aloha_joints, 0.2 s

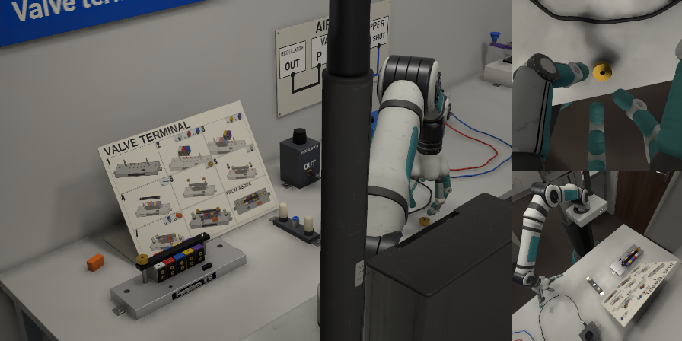R joints 62 53 70 0 58 97, 373 -588 58, 0 1 -100, -94 -35 0, 38, tips 0 -27 146, 113 -36 129, 16 22 147, -16 22 147, -113 -37 129. Torso joints 726. Base. Camera -527 703 935, 68 -57 -45, -66 -75 -3
[1.083, 0.917, 1.223, 0.006, 1.005, 1.702, 0.24, 0.000, -0.027, 0.146, 0.113, -0.036, 0.129, 0.016, 0.022, 0.147, -0.016, 0.022, 0.147, -0.113, -0.037, 0.129, 0.726, 0.000, 0.000, 0.000]

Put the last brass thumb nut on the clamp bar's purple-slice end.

[1.089, 0.943, 1.204, -0.001, 0.995, 1.700, 0.24, 0.000, -0.027, 0.146, 0.113, -0.036, 0.129, 0.016, 0.022, 0.147, -0.016, 0.022, 0.147, -0.113, -0.037, 0.129, 0.726, 0.000, 0.000, 0.000]
